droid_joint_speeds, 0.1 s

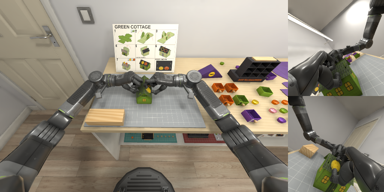R joints 47 27 -35 83 118 -65 -69, 499 -19 87, 0 73 -69, 1 69 73, 16, tips 17 25 107, 18 67 108, 7 45 65, -10 42 57, -21 41 53. L joints 50 28 -43 78 131 -63 -78, 504 12 94, -2 -79 -62, 2 62 -79, 0, tips 17 -25 106, 19 -35 72, 6 -43 74, -10 -40 66, -22 -39 59. Torso joints 257. Base. Head 0 45. Camera 109 0 493, 65 0 -76, 0 -100 0

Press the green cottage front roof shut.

[0.00, -0.02, -0.01, -0.01, -0.01, 0.01, 0.00, 0.99, 0.000, 0.000, 0.000, 0.000, 0.000, 0.000, 0.000, 0.000, 0.000, 0.000, 0.000, 0.000, 0.000, 0.000, 0.000, 0.00, 0.00, 0.00, 0.00, 0.00, 0.00, 0.00, 1.00, 0.000, 0.000, 0.000, 0.000, 0.000, 0.000, 0.000, 0.000, 0.000, 0.000, 0.000, 0.000, 0.000, 0.000, 0.000, 0.000, 0.000, 0.000, 0.00, 0.00, 0.00]
